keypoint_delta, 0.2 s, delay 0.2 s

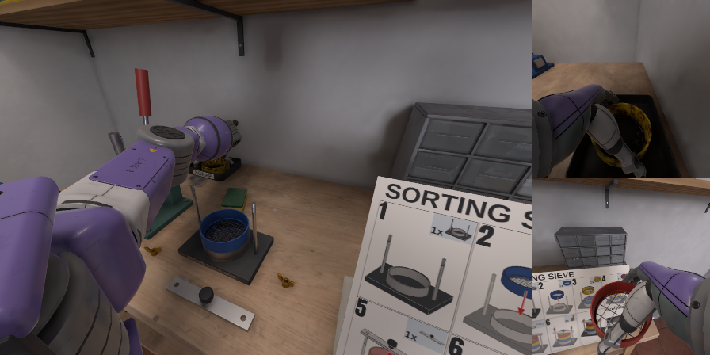R 387 88 -67, -29 87 39, 81 0 59, 96, tips 18 -20 120, 21 101 123, 3 101 123, -14 97 120. L -208 364 754, 7 85 52, 99 -1 -11, 96, tips 20 21 119, 22 -110 122, 4 -118 123, -13 -114 118. Base. Head 52 30. Camera 398, 0 50 87, 100 0 0

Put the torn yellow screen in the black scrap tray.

R500499500504501503496501497t496512504i500489502m500491500r502491500 L500496500t496499500i499496497m500503497r501498498 B500500500 E500500
